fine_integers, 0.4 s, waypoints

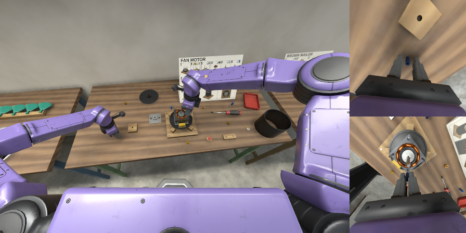R 493 -73 175, 0 0 -100, 92 -38 0, 10. L 433 350 25, 0 0 -100, -84 -55 0, 30. Base. Head 0 57. Camera 120 0 714, 54 0 -84, 0 -100 0
49309,-7340,17534,26079,17466,-18,1044,43253,35041,2534,27620,-14928,15,2959,0,0,0,17,10014

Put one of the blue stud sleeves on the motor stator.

49465,-7419,17426,26117,17488,-64,6,43241,35069,2545,27622,-14926,22,2959,-2,0,1,20,9991
